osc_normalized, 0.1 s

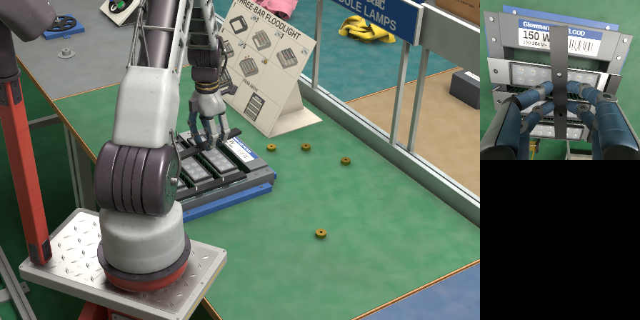R 771 120 105, -1 -1 -100, -45 -89 1, 19, tips 19 -17 146, 18 18 146, -18 17 146, -18 -18 146. Base. Camera -666 -590 1128, 76 33 -56, 40 -92 0

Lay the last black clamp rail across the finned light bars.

[0.020, 0.147, -0.004, 0.010, 0.004, -0.070, 0.94, 0.000, 0.000, 0.000, 0.000, 0.000, 0.000, 0.000, 0.000, 0.000, 0.000, 0.000, 0.000, 0.000, 0.000, 0.000]
